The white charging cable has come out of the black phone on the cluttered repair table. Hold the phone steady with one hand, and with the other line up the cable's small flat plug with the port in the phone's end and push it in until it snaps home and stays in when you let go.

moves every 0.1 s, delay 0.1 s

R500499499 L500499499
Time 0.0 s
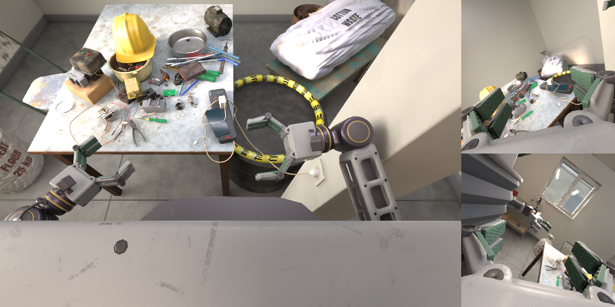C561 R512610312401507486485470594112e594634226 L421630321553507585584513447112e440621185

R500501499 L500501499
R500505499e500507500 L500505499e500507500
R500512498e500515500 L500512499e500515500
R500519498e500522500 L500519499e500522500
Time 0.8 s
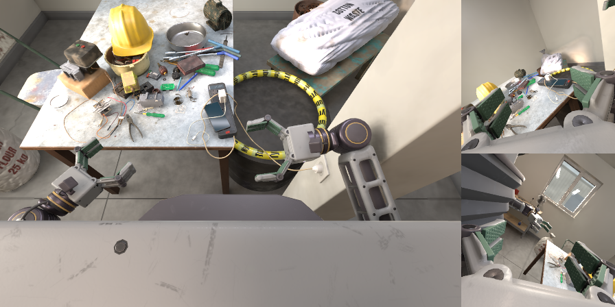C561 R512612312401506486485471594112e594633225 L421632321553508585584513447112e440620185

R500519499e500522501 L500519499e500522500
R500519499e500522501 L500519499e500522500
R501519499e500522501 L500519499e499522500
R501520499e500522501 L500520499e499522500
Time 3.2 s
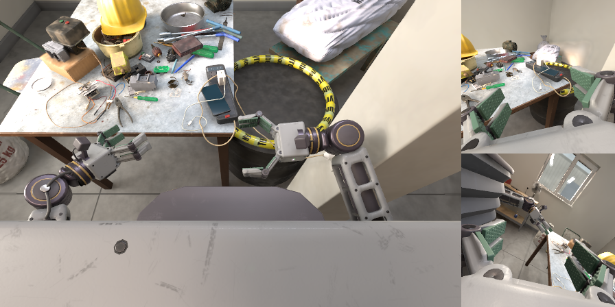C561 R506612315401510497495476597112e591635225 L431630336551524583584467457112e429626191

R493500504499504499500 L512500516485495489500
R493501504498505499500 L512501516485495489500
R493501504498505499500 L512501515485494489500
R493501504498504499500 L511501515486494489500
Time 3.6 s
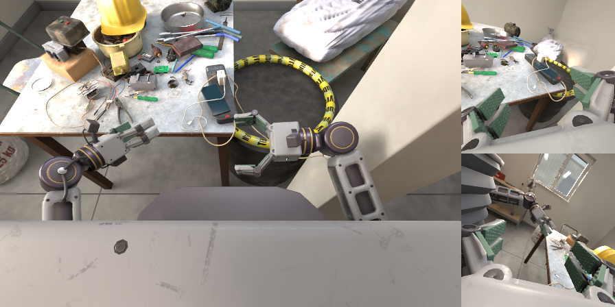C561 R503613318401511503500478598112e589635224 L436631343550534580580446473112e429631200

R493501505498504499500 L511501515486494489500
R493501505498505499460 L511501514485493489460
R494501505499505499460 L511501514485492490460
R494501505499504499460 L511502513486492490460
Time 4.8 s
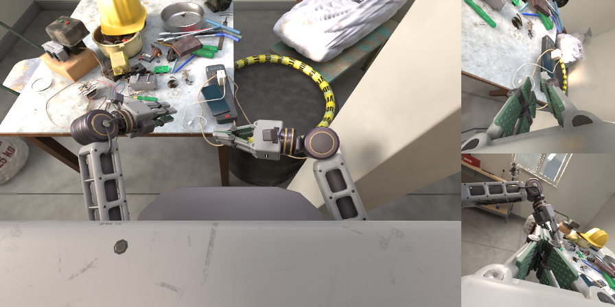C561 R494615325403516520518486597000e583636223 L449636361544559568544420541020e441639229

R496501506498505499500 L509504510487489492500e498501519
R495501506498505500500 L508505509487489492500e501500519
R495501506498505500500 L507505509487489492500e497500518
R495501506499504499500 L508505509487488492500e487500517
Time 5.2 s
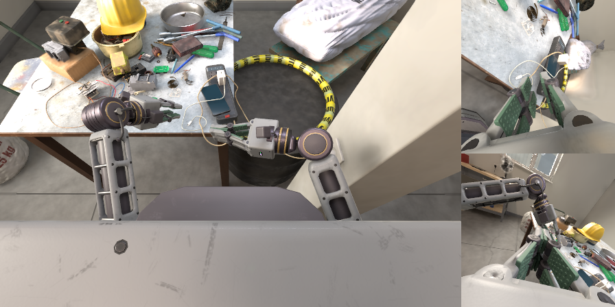C561 R492616328405517526525489596000e581637223 L453638366541566563526426562020e443640237

R495502506499504499500 L507505508487487493500e480500516
R495502506498505500500 L507505507488487493500e480500516
R496501506498505500500 L507506507488487493500e480499517
R496500507499505499500 L506506507488487493500e481498518
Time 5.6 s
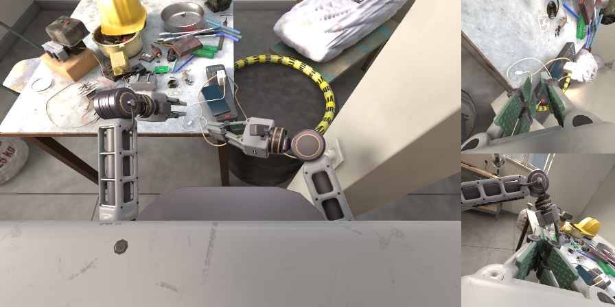C561 R490618331407519532531491595000e578637223 L456641370537573557505437577020e436640244

R496501507499504499500 L506506507488487493500e481497518
R496501507498504500500 L506507506489487493500e481496518
R496501507498505500500 L506507506489486494500e482496518
R496501507499505500500 L506507505489486495500e483495519
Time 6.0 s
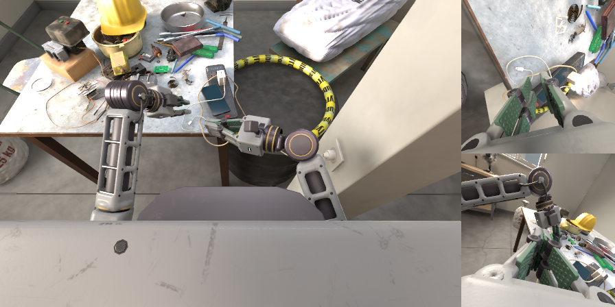C561 R488619335409520537537494593000e575638223 L458645373534579551483452586020e428639251

R497502507499505500500 L506506505489486495500e483494519
R497502507498505500500 L505507505489485495500e484493519
R497501507498504500500 L505508504489485495500e485492518
R497501508498504499500 L505508503489485495500e485492518
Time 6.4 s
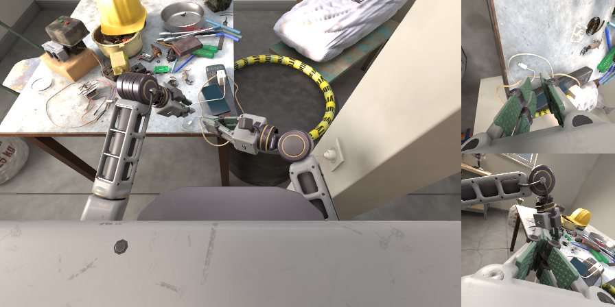C561 R487620338412521543543496590000e571638223 L461648375529585544462468587020e421636258

R498501508499505499500 L504508503490485495500e491493517
R498502507499505500500 L504509503490484496500e504497514
R498502507499505500500 L505509503490484497500
R498501508498504500500 L505508503490484497500
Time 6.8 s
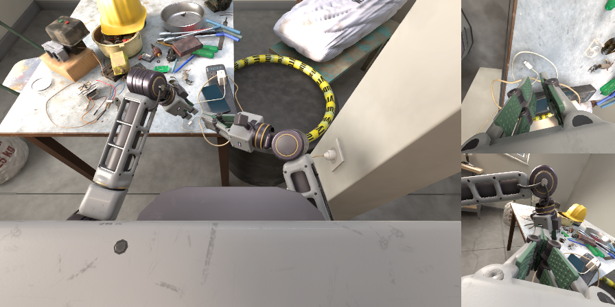C561 R486621342415523548549497587000e567639223 L463653377526589537441484579020e418634264

R498501508498504500500 L504509502490484497500
R498501508499505500500 L503509502491484498500
R498501506499504500500 L503507501493487498500
R499501504499503500500 L503505500495490499500
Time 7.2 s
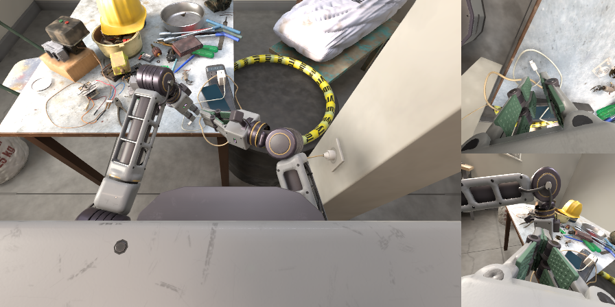C561 R484622346419524553555499584000e562639224 L464657378522593530424497564020e425634268

R500499502 L501502499497494500500
hold
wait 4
R501498498 L500497499
hold
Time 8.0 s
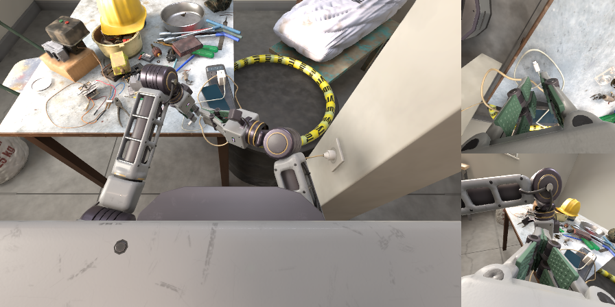C561 R484622347420524554556500583000e560639224 L464659378520594527419500559020e428634269

hold
hold
R499495508500498500500
R498491518499495500500
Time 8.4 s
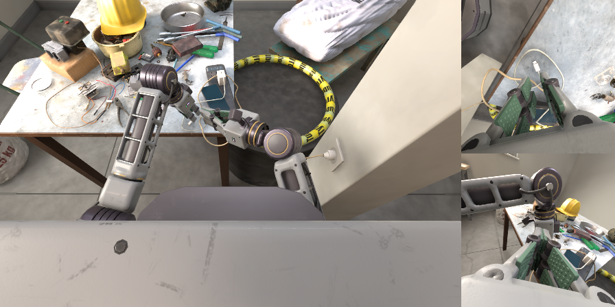C561 R484622346420524554556500583000e560639224 L464658378520594528419500559020e428634270

R498488528498491500500
R498488535497489501500
R499493539497488501500
R501501539498488500500
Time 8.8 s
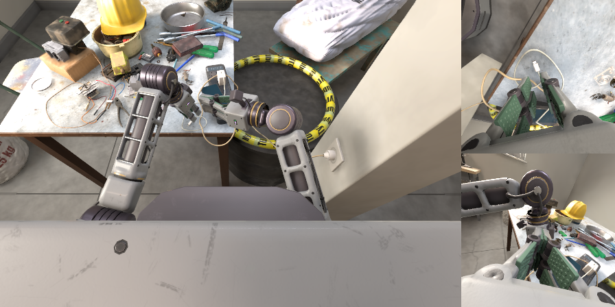C561 R483618358414525544546502589000e561640242 L464658378520594528419500559020e428634270

R504509537498489500500
R505515535498489500500
R506520533498489500500
R507524530499490500500
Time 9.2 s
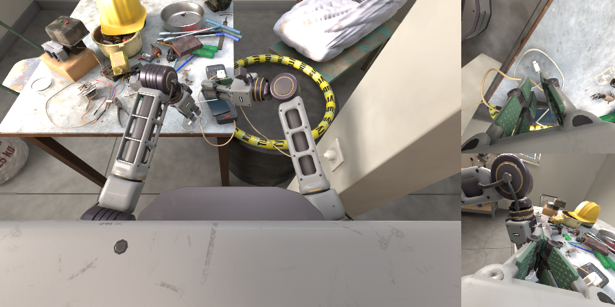C561 R484622374408526528530506595000e563636264 L464658378520594528419500559020e428634269

R509526527499491500500
R509527525499491500500
R509527521500491500500
R510526517500491500500
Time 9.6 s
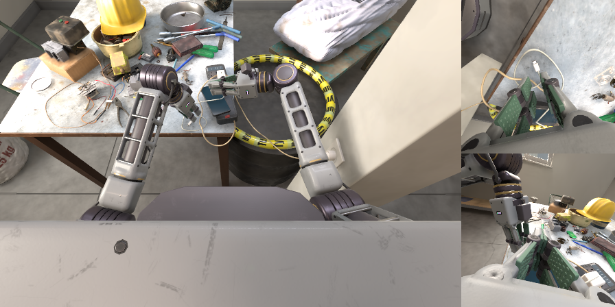C561 R487633386404526513515507599000e563629280 L464658378520594528419500559020e428634269

R510524514501491499500
R510520510502491499500
R510518507503491500500
R510514504503492500500
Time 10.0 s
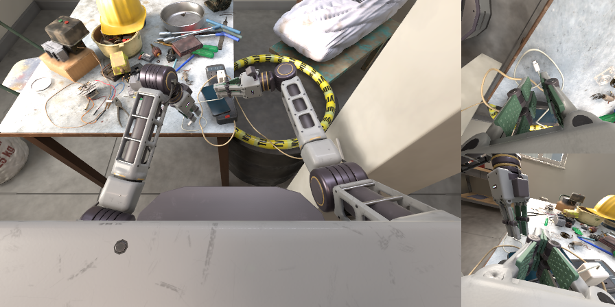C561 R491644393403526499501506600000e563620293 L464658378520594528419500559020e428634269

R508509501504493500500
R506504499504494500500
hold
hold
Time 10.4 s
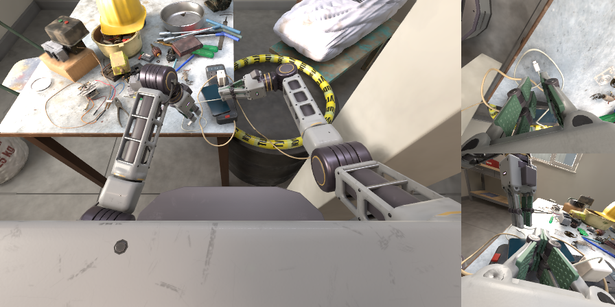C561 R494649394404525490490501600000e562612301 L464658378520594528419500559020e428634269

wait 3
R500498498
hold
R500497498
hold
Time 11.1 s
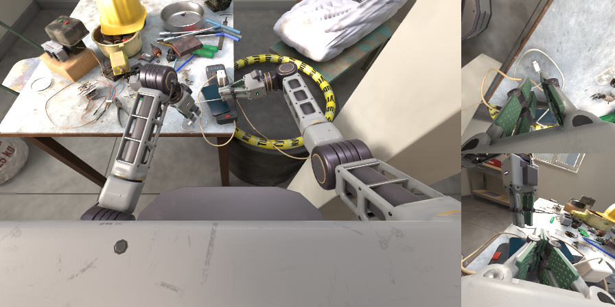C561 R494649394404526490490500599000e563612302 L464658378520594527419500559020e428634269

hold
hold
R500500498
R500502498
R500504498
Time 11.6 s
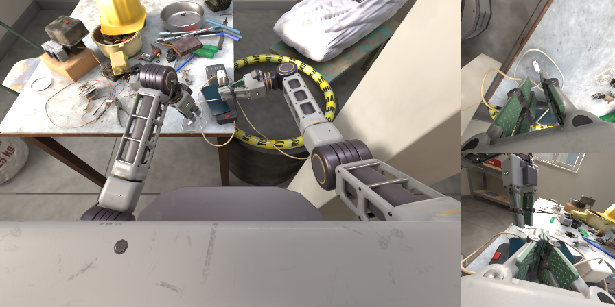C561 R494649394404526490490500599000e563612302 L464658378520594528419500559020e428634269

R500504498
R501505498
R501505499
R500505499
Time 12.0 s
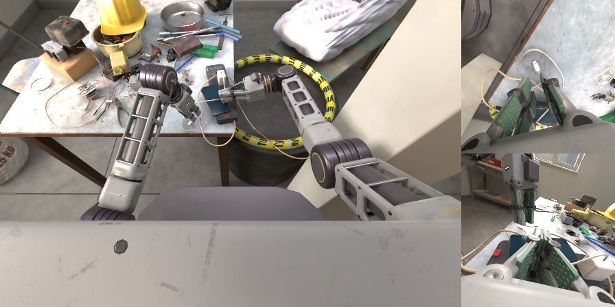C561 R494652394404525490489500599000e562611302 L464658378520594528419500559020e428634269

R500505498
R501506497
R501509496
R501512495
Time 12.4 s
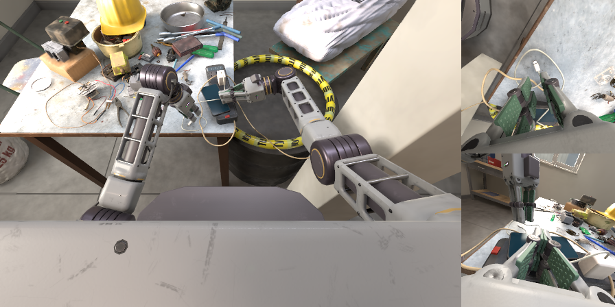C561 R494653395404525490489500599000e561609304 L464658378520594528419500559020e428634269

R502514495
R502515494
hold
hold
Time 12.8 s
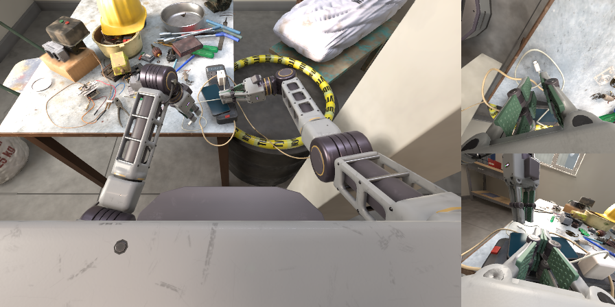C561 R494654395403523490489499599000e561608306 L464658379520594528419500559020e428634270

hold
R501516494 L500500500
L499502500500500499500
L499503499501499499500
L498504500
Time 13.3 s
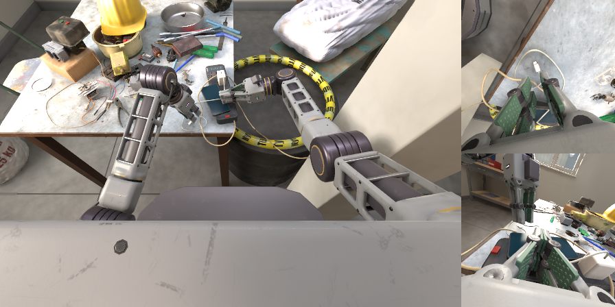C561 R494654395403522490489499599000e561608306 L464659379521594528419500559020e428634270

L498504500501499499500
L498505500501499499500
L499505499501499499500
L499504500501499499500
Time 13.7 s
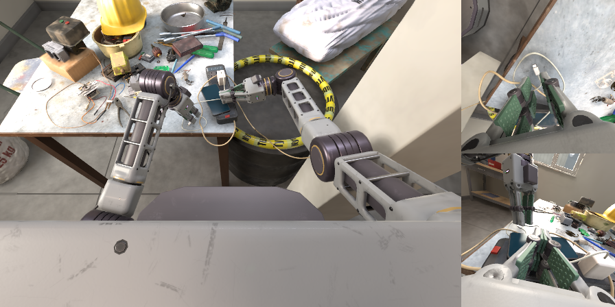C561 R494654395403522490489499599000e561608306 L463661379521593530418500558020e427634268

L499504500
L499505500
L500505500
L500504500
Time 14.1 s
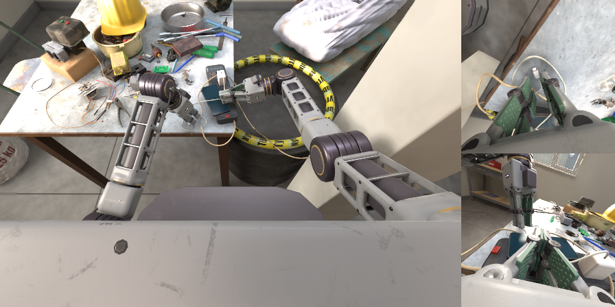C561 R494654395403522490489499599000e561608306 L463663379522593530418501557020e427635267

L501504500
L500503500
L500503500
L500502500
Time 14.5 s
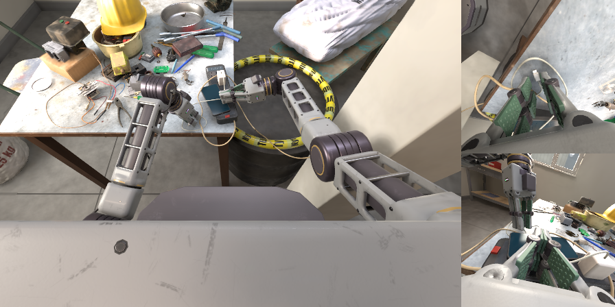C561 R494654395403522490490499599000e561608306 L463665379522593530418501557020e427635266

L500502499
L500503499
L500505500500500500500
L500506500
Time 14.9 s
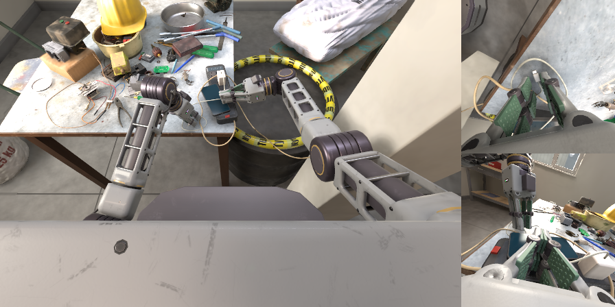C561 R494654395403522490490499599000e561608306 L463665379522593531418500557020e427635266

L500500500
hold
hold
hold
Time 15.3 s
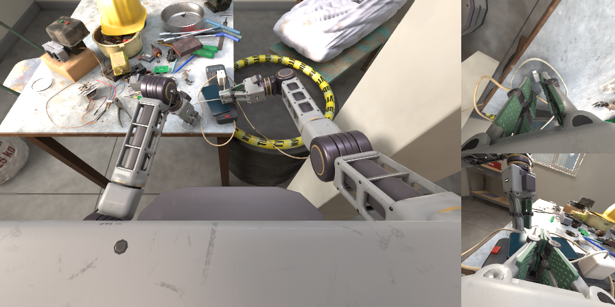C561 R494654395403522490490499599000e561608306 L463665379522593531418500557020e427635266

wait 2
L501500500496500503500
L501500501492500506500
L502500503490500507500
L502500503490500506480e501489525
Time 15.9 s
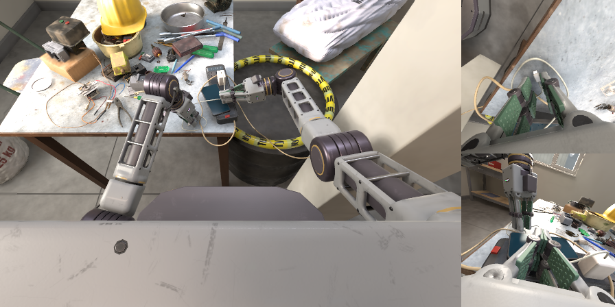C561 R494654395403522490490499599000e561608306 L463666379518595525418500557020e428634270

L501500501494500504500
hold
hold
hold
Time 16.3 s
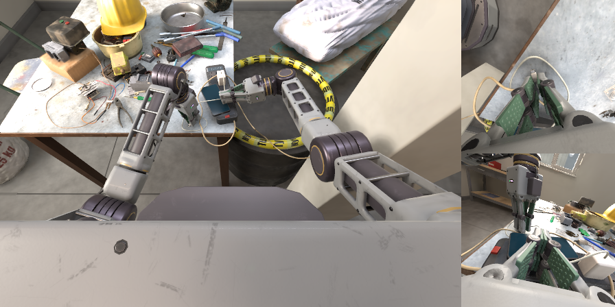C561 R494654395403522490490499599000e561608306 L464666379512598517418500557009e428631276

hold
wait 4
L500500501
hold
L500500501
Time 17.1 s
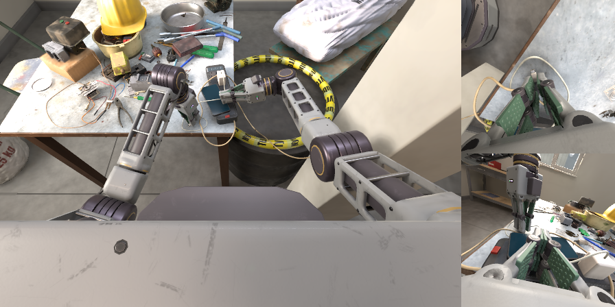C561 R494654395403522490490499599000e561608306 L464666379512598517418500557009e428631276

hold
hold
L502491500500502500500e492497506
L504483499500504500500e485493510
L506480498500510500500e487492512
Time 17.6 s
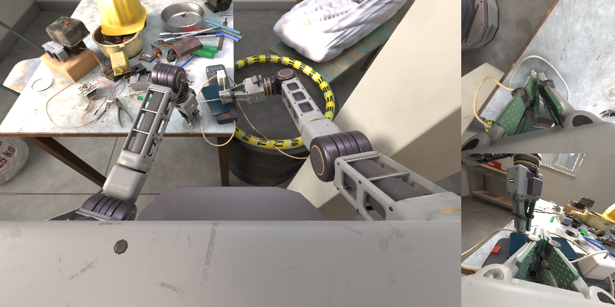C561 R494654395403522490490499599000e561608306 L464665380512598517418500558009e427631277

L507483497500516500500e485491513
L509487497500519500500e482489514
L509489498500519500500e486490513
L509491497499519500500e490490512
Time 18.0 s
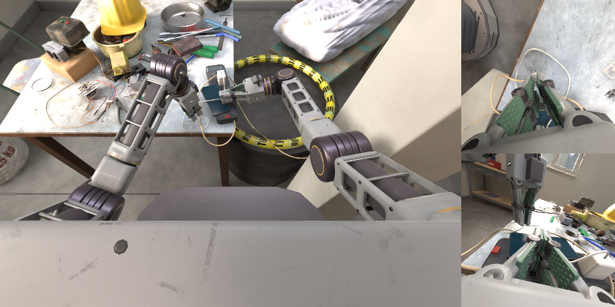C561 R494654395403522490490499599000e561608306 L467658379514598515432499573009e420627281

L510492496499519500500e486488514
L511492497500519500500e488488513
L511493497500519500500
L513494496500519499500e497491511
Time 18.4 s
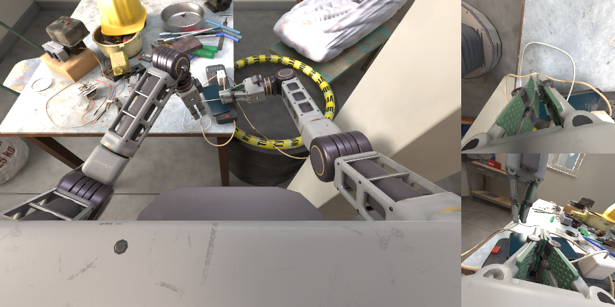C561 R494654395403522490490499599000e561608306 L471654377517598510454499589009e415623286

L513495496500519500500e492488514
L512495496500519500500e493488514
L513495496500519500500
L514496496500519500500
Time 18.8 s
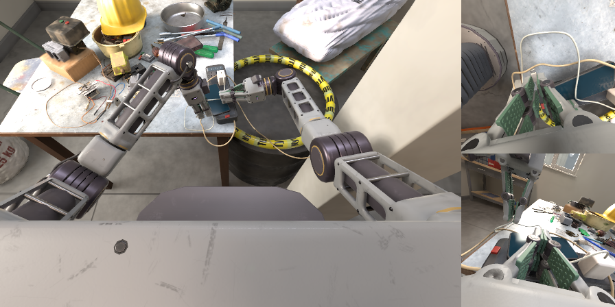C561 R494653395403522490490499599000e561608306 L477652376519598505481499598009e412618291

L514497496500519500500
L513498497500519500500
L513498496500519500500
L513499496500518500500
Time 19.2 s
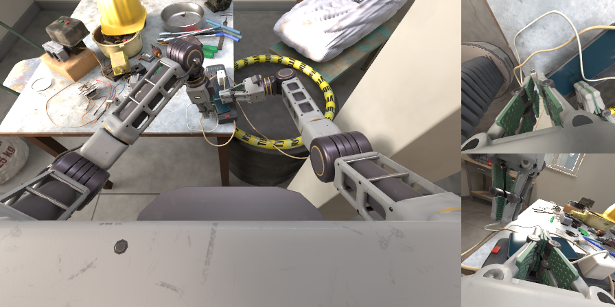C561 R494653395403522490490499599000e561608306 L482651374520598499509499600009e413616295

L513499496500518500500
L513500497500519500500
L513500498500519500500
L511501498500519501500
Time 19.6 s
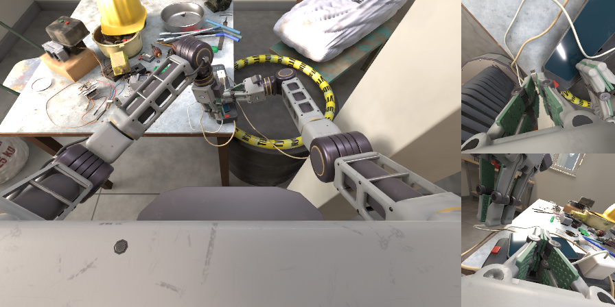C561 R494653395403522490490499599000e561608306 L488651373518598494536499593009e416613299

L511501497500519501500
L510502497500519500500
L509502498500518500500
L508503499500518500500
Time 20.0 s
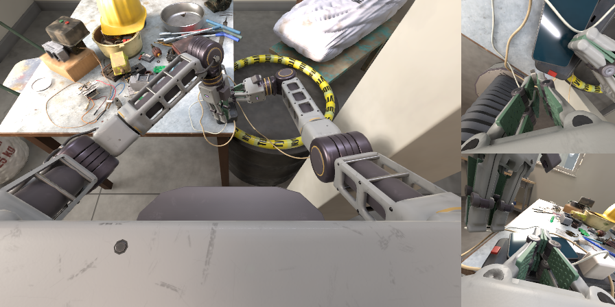C561 R494653395403522490490499599000e561608306 L493652371515598489561499579009e419610302

L508502499500519500500
L506503499500519501500
L504504500500518501500e510495505
L503506500500515500500
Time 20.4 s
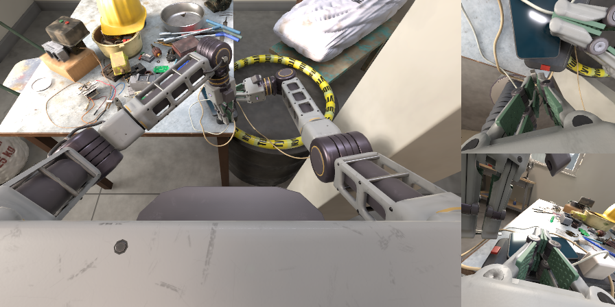C561 R494653395403522490490499599000e561608306 L496653371511598486580500560009e422607306

L503507501500510500500
L502505501501505500500
hold
L499499500500500500500
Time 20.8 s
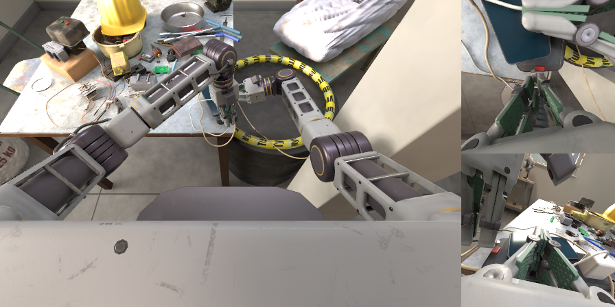C561 R494654395403522490490499599000e561608306 L497656371508598484589500546009e425607306

hold
hold
L498500502
L497501504
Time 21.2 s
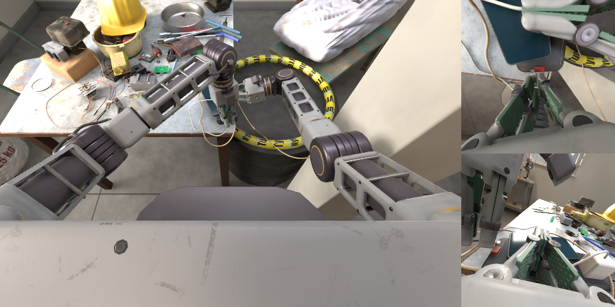C561 R494654395403522490490499599000e561608306 L497656371508598484589500546009e425607306

L496502505
L497501505500501500500
L497501504
L498501504
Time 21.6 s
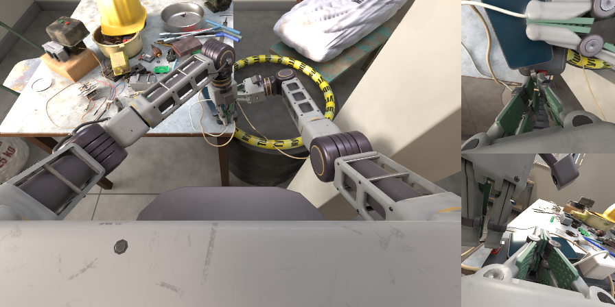C561 R494654395403522490490499599000e561608306 L496657373508598484589500545009e425606307

hold
L499500502
L499500502
hold
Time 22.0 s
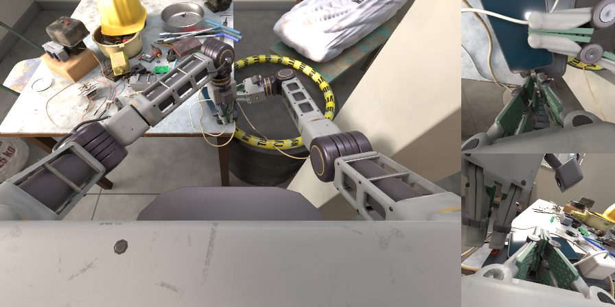C561 R494654395403522490490499599000e561608306 L495657374508598484589500545009e425606308

L500500502
hold
L501500502
L501500503
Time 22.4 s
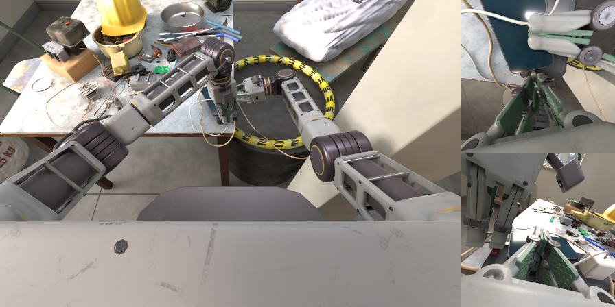C561 R494654395403522490490499599000e561608306 L495657375508598484589501545009e425605308

L501500503501501500500
L500500503501503500500
L499500503501504499500
L498500503501504499500
